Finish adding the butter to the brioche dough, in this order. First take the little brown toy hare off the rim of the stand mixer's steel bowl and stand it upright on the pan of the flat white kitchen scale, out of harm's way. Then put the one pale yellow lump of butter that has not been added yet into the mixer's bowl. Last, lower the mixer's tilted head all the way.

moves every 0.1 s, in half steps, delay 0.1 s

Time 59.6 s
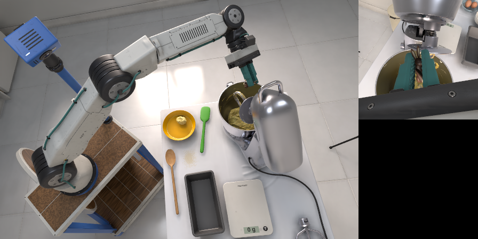C564 R535686366530559425420472447012

R424504428500512515500
R441518414499508510500
R456530408
R467536406499500502500
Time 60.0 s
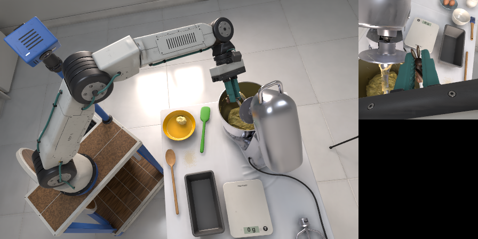C564 R521690348521560423419466452012

R477542407499496497500
R483546408499494496500
R493550412498492493500
R500556414499490491500
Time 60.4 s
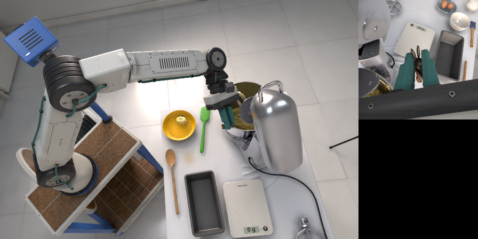C564 R517700328526558423420468449012

R508560416499490489500
R515562419499488489500
R522568423499488489500
R525568428497488489500
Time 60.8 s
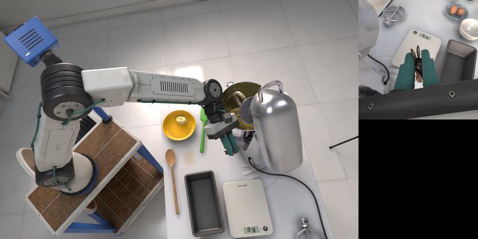C564 R521714309537555425423474442012

R528570431497488489500
R532572433500486487500
R533572435498486487500
R533574437498486487500
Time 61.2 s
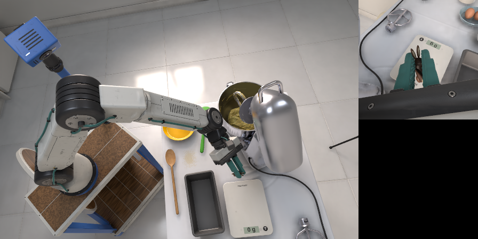C564 R527730294549550429426480435012

R534578440497486489500
R535578442497486489500
R532582447498488487500
R527582454497488489500
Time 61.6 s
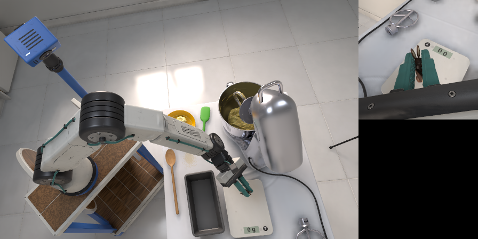C564 R534748281560544434432486428012

R520574469499490491500
R512564483
R506546494499498497500
R503530499
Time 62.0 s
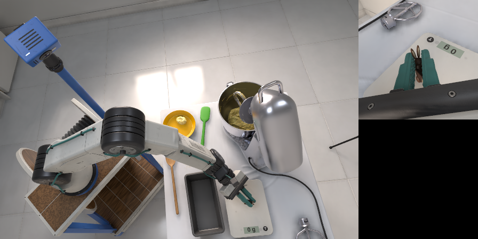C564 R537763276565541436434488426012

R500520500
R500516500
R500508500
hold
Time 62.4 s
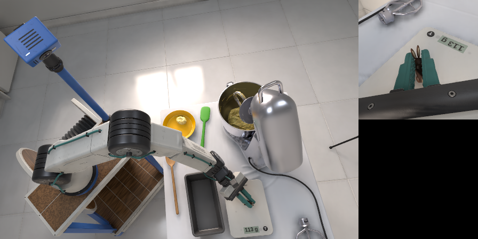C564 R537766276565541436434487426012

hold
R500500500
hold
hold
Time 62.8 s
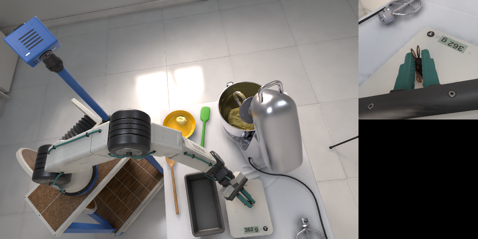C564 R537766276565541436435488425012

hold
R500500500500500500540
R500500500500500500540
R500500500500500500540
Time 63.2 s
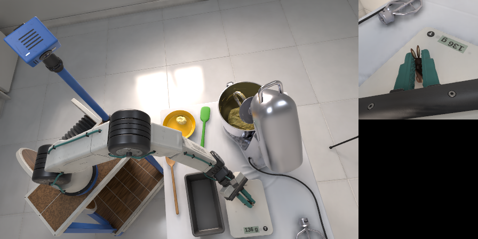C564 R537766276565541436435487425018

R500500500500500500540
R500500500500500500521
hold
hold
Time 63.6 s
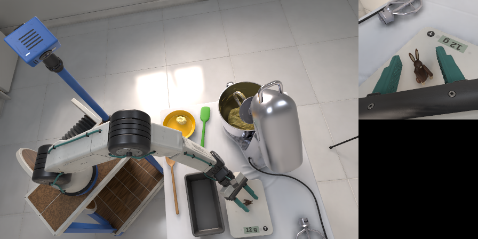C564 R538766276565541436435487425069

hold
hold
hold
R493488508
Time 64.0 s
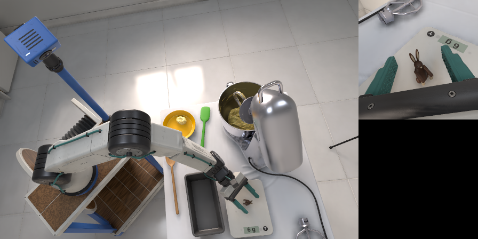C564 R538766276565541436435487425069

R484476516
R478462524
R473452531501496504500
R475440546505488512500
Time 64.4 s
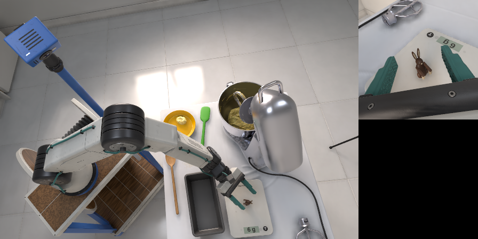C564 R533758281565542437436487424069

R475436559507482517500
R475438564507476519500
R478446562508474521500
R480452561508474521500
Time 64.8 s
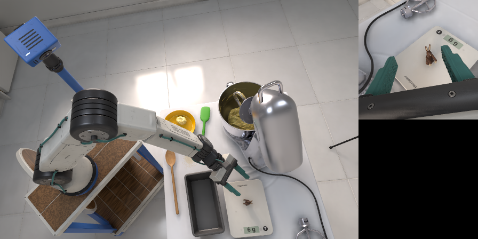C564 R528745295568554451452483414069

R479456558508472521500
R478460556510470520500
R477464558511470518500
R476470555510470516500
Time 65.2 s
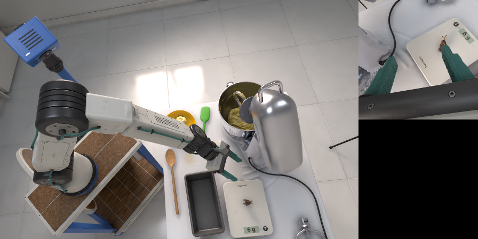C564 R523736308568567470475483405069

R474474555510470514500
R470478553513470512500
R470480553513468511500
R466486552512468508500
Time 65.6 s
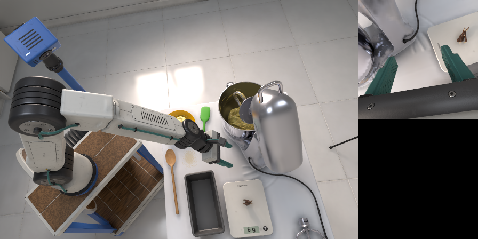C564 R516730321566575492499491400069

R463492551512468508500
R462498553513468506500
R460502552514468502500
R456508551513468498500
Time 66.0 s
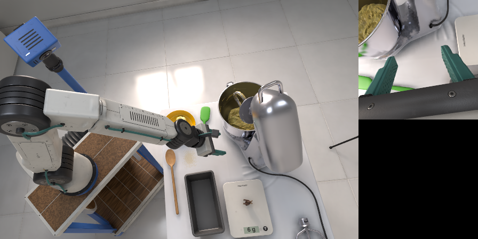C564 R508729333561578515524500403069

R454512552512466495500
R449518553512466495500
R445524554512468495500
R442530555511468493500
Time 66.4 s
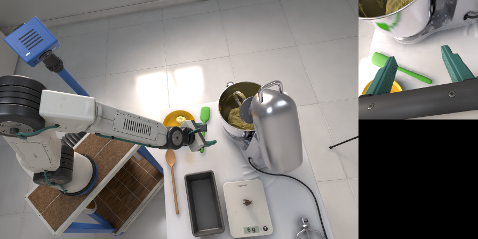C564 R496733345558573537548507412069

R438536556509466490500
R434540556509466490500
R429544557507466492500
R427550557505468491500
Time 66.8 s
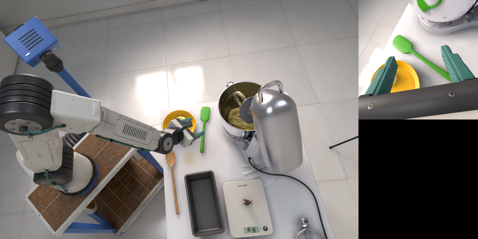C564 R482741357551566555569507428069

R427552557503468490500
R430558555501470490500
R435562553501472490500
R449560547502478492500
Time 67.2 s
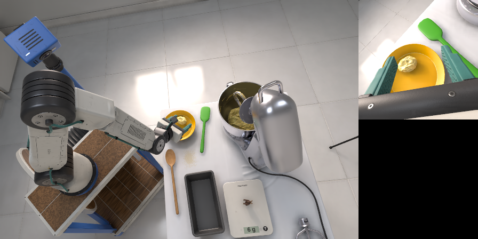C564 R467754370542562567584502446069

R464558539501482496500
R485546527
R500532515
R502516507500500500500
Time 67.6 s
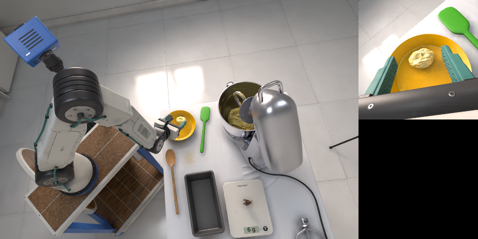C564 R462764376538560570588500452069

R501504503
hold
hold
R503510503500498500500
R504524508500496500500
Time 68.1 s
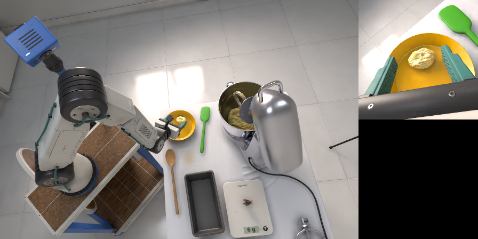C564 R463766377537560570588500453069

R505534510501494498500
R506538513503494499500
R508534515503496499500
R505528512503496499500
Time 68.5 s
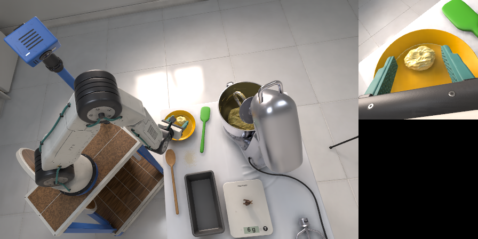C564 R464774380535559573590500457069

R505520510
R504514508500498500500
R501506504
hold
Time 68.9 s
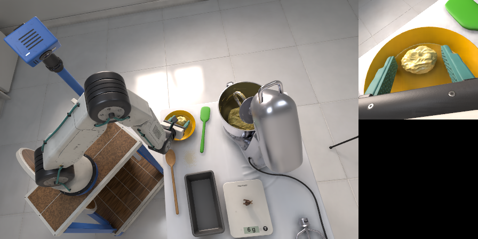C564 R465777381534559574591500458069

R500500500
hold
R500500500500500500461
hold
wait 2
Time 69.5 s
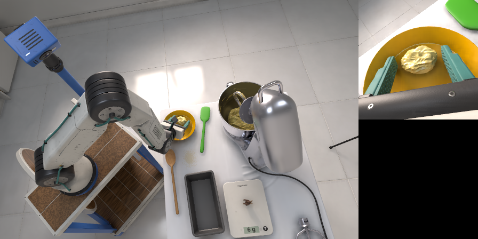C564 R465777381534559574591500458051

hold
hold
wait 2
R500488500
R500476500
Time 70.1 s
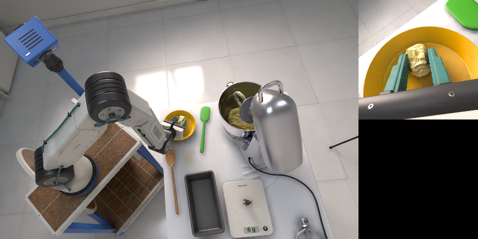C564 R465776381534559574591500458030

R502464501
R506456500
R506460500
R504472499
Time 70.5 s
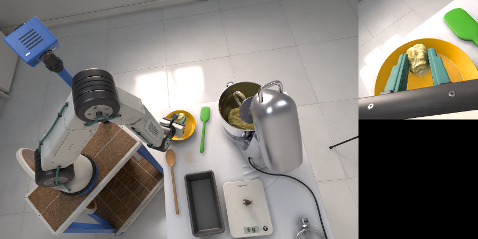C564 R466768381534559573591500458030

R503486499
hold
hold
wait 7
R513486506499500497500
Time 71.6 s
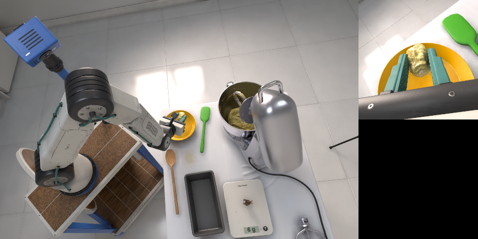C564 R466766381534559574591500458030

R525472512499500496500
R538454519498502493500
R553440523497504491500
R561430526497506491500
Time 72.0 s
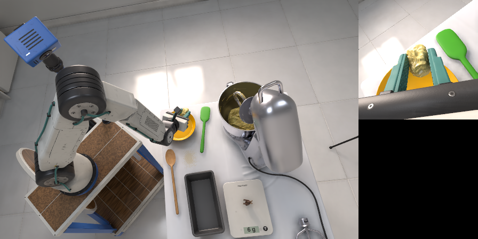C564 R475756385538558572590494457030

R565424527497506491500
R567422528495506488500
R569424526494508487500
R570424524494508487500
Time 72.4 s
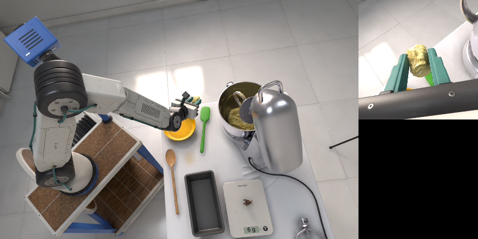C564 R490739391546557568587485453030

R571424521494510487500
R576428520491512489500
R581432517491512489500
R587438511489514488500
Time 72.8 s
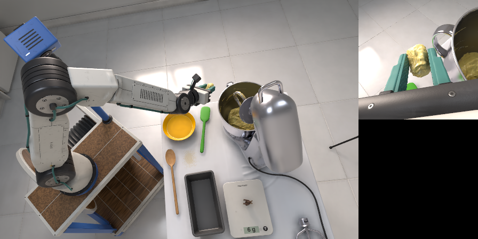C564 R507723396556557560581475447030

R591444506485518489500
R594454501480520491500
R596464495477522493500
R591472491477526495500
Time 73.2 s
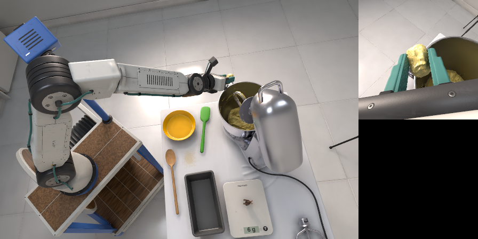C564 R528713396568560542571461441030

R581480488473526498500
R569484487472526502500
R559490485473526504500
R552496483475526507500
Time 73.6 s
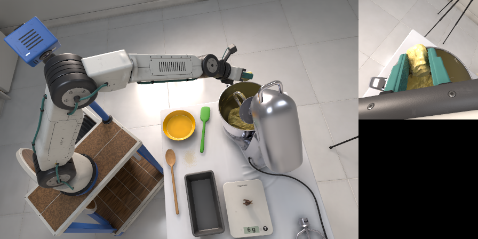C564 R544709393573566515559450437030

R542502482474524509500
R533504481475524511500
R527508481477524514500
R521514480478524516500
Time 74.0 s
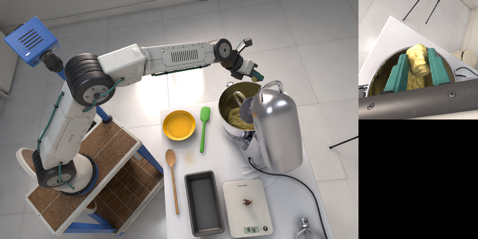C564 R552710389567573489552443437030

R516516478479522519500
R510522476482522524500
R505528477485520527500
R500538473489518528500
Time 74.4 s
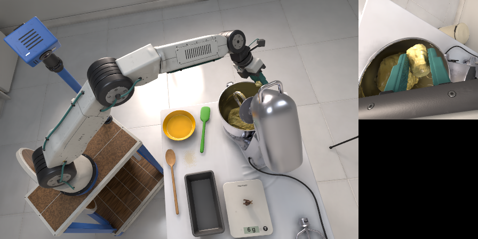C564 R554715384550581469552443436030

R496546472493518529500
R495564469497516530500
R494578467499514529500
R491582463502512526500
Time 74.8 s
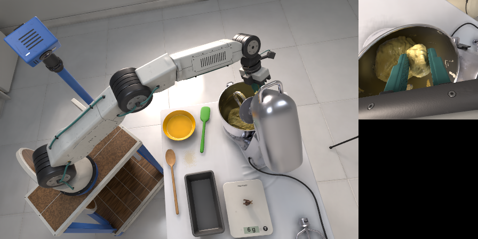C564 R553729377526589461556454431030

R488580467502508520500
R493566475501504511500
R500552479
R503540484
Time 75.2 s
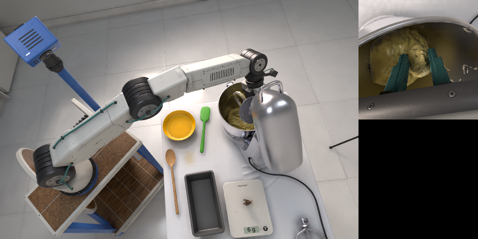C564 R552744370516591462557460428030

R501530490
R502518494
R501504498
hold
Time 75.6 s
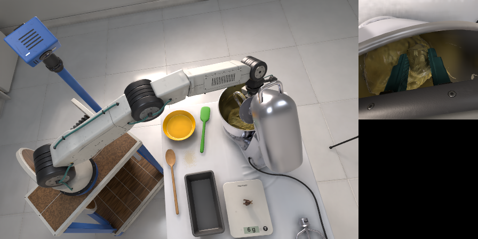C564 R552749369516591462557460428030

hold
hold
hold
hold
hold
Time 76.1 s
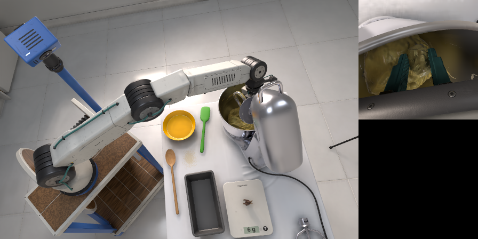C564 R552749369516591462557460428030

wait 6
R500500500500500500526
hold
hold
hold
hold
hold
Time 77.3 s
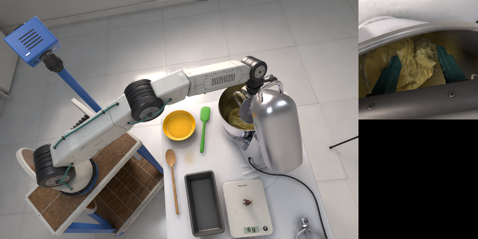C564 R552749369516591462557460428056

R498482506500500500484
R498464512
R498448518499500497500
R502438521497500495500
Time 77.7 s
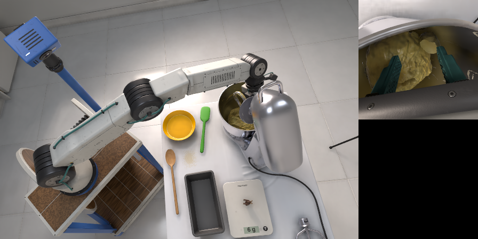C564 R552743371516591461557460428040

R507418523489500488500
R513406519481498481500
R512400516476498478500
R506398506474500475500
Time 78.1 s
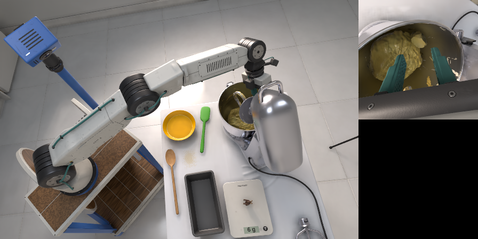C564 R554724375526584453553446434040

R498396499474502475500
R494390494478502476500
R488394490482502477500
R483392486487502481500
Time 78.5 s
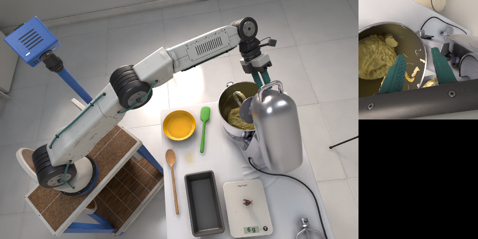C564 R554700375540568439540427444040

R481396481492502485500
R478398476499502485500
R473402472504500489500
R471404467507500490500
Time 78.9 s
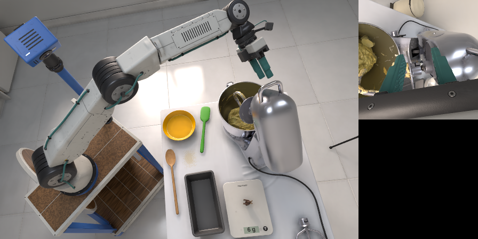C564 R549677371547561436530421447040

R470410461513500492500
R470418457516498495500
R477444448516498495500
R485474447514498494500
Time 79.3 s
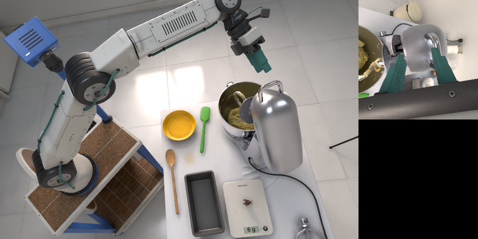C564 R543658362551564443526425439040

R503500459
R511514478
R511516491
hold
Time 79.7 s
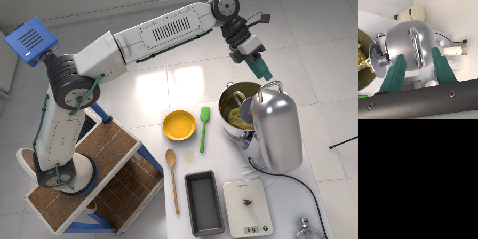C564 R543659354553566446525427436040

R500500500
hold
R501500498
R506506496
R512514489
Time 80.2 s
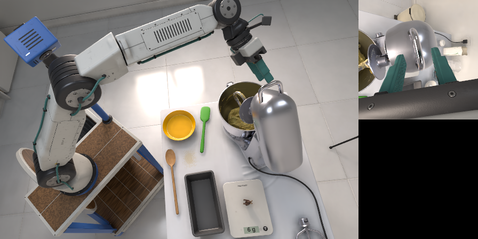C564 R544659353553565446525427436040

R516520484
R516520482
R514518483
R511514487
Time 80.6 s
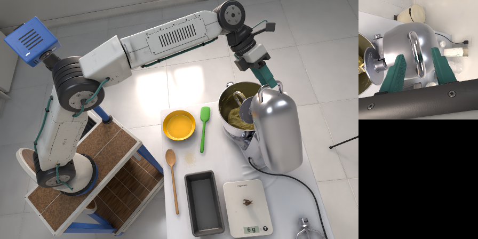C564 R547663350553566446525427436040

hold
R503502499
hold
hold
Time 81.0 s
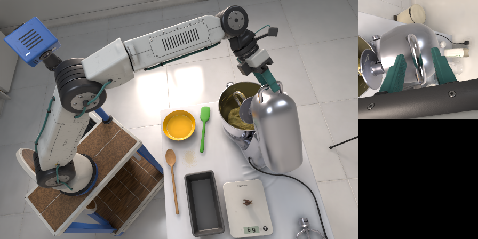C564 R548665349553565446525427436040

R498498499500500500469
hold
R500500500
hold
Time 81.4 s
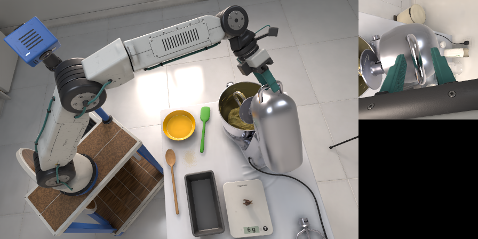C564 R548665349553566446525427436013

R500500500500500500496
hold
R500500500500500500495
R500500500500500500504
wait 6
R496504511
R490508526499500497500
R484514543497500497500
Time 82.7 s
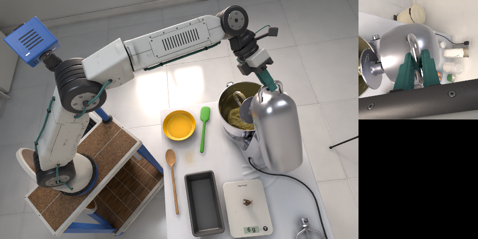C564 R548665350553565446525427437013

R479520554497500497500
R477524560495500496500
R476530562494500498500
R476534562494500498500
